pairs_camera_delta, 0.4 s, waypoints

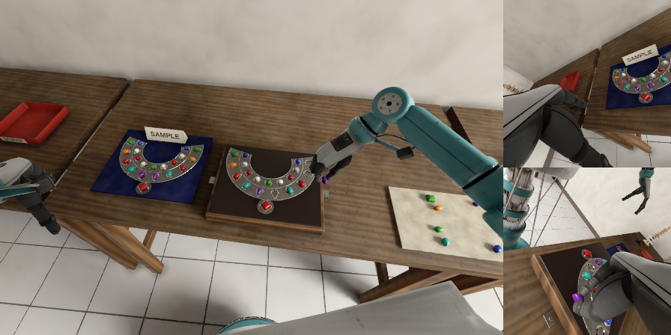R 185 24 620, -1 60 80, -97 18 -15, 3, tips 15 32 124, 16 58 126, 7 43 72. L -372 63 445, -1 59 81, 53 69 -50, 96, tips 15 12 123, 21 -106 124, 4 -106 125. Base. Head -12 53. Camera 593, 0 -60 -80

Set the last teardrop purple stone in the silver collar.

R: position x=-96 y=+12 z=-7 rotation rx=-0.2 ry=+4.6 rz=+6.7 grip=-3 thumb thumb_x=+0 thumb_y=+3 thumb_z=+0 index index_x=+0 index_y=-3 index_z=-1 middle middle_x=+0 middle_y=+0 middle_z=+0 | L: position x=+0 y=+0 z=+0
